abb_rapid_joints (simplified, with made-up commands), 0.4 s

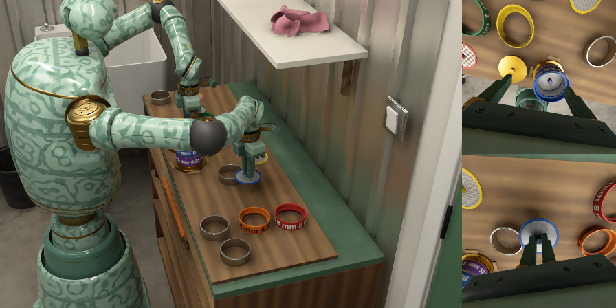R joints 108 38 -109 96 120 -89 68, 525 -194 84, 0 -1 -100, 27 -96 1, 12. L joints 120 18 -110 114 126 -83 115, 402 39 138, 0 0 -100, 2 -100 0, 104. Torso joints 266. Base. Camera 76 -1545 1076, 23 80 -55, 96 -28 0
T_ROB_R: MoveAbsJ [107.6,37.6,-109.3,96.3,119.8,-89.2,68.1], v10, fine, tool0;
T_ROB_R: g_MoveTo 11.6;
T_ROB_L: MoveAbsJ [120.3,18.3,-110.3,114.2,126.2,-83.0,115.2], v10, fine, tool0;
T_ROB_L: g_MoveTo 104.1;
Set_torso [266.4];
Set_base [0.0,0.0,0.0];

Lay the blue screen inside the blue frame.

T_ROB_R: MoveAbsJ [114.6,30.8,-110.6,106.1,123.9,-88.9,82.6], v300, fine, tool0;
T_ROB_R: g_MoveTo 0.0;
T_ROB_L: MoveAbsJ [117.4,34.1,-113.5,113.7,122.8,-85.6,101.2], v300, fine, tool0;
Set_base [0.0,-0.1,0.0];
